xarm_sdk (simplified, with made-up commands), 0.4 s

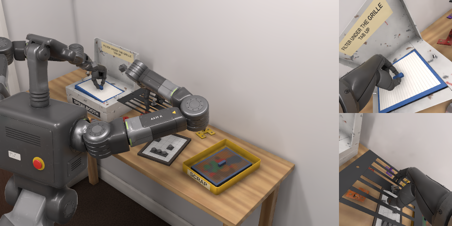R 477 -215 161, 0 0 -100, 95 -30 0, 53, tips 16 12 124, 24 80 125, 6 80 125, -10 43 56, -22 41 51. L 598 128 108, 2 1 -100, -96 29 -2, 2, tips 16 -33 124, 16 -55 125, 6 -46 63, -10 -43 56, -22 -42 51. Base. Camera -887 -891 1087, 77 34 -54, 41 -91 1
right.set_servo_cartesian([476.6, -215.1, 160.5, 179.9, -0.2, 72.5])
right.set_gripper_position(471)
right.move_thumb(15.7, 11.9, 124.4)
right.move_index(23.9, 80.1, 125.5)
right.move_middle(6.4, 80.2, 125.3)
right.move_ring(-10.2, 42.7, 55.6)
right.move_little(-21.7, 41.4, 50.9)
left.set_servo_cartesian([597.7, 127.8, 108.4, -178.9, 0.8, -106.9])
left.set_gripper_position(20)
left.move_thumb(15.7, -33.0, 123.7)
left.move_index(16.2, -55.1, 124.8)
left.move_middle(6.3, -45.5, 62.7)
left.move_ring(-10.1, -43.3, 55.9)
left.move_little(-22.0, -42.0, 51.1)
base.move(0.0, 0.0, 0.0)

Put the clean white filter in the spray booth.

right.set_servo_cartesian([476.8, -214.9, 160.9, 179.9, -0.3, 72.5])
right.set_gripper_position(338)
right.move_thumb(16.5, 34.3, 120.5)
right.move_index(22.6, 69.2, 123.6)
right.move_middle(6.1, 68.2, 122.6)
right.move_ring(-10.6, 42.2, 56.0)
right.move_little(-21.2, 41.4, 50.9)
left.set_servo_cartesian([594.1, 130.0, 88.7, -178.0, 0.6, -106.8])
left.set_gripper_position(0)
left.move_thumb(17.1, -44.7, 120.1)
left.move_index(17.7, -45.8, 121.3)
left.move_middle(6.2, -44.7, 63.5)
left.move_ring(-10.2, -43.5, 55.6)
left.move_little(-21.6, -42.0, 51.3)
base.move(0.0, -0.2, 0.0)
